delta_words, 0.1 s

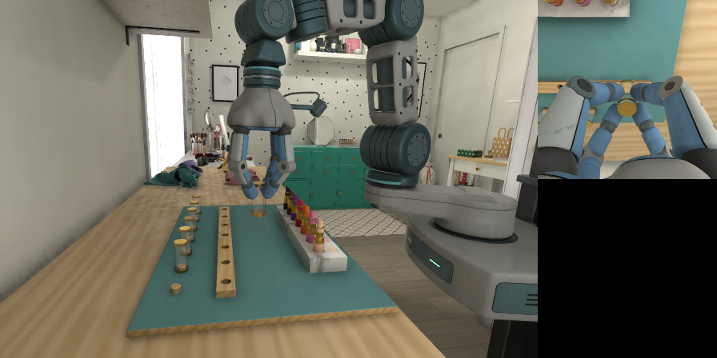R -14 107 465, -1 100 -1, -59 -1 -81, 18, tips 0 -18 157, 18 0 157, 0 19 157, -19 0 157. Base. Camera 282, 0 20 98, 100 -2 0

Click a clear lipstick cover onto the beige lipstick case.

R right 51 up 4 away 20 tipright 1 close 14t500512494i482500490m500481490r517500491 B500500500
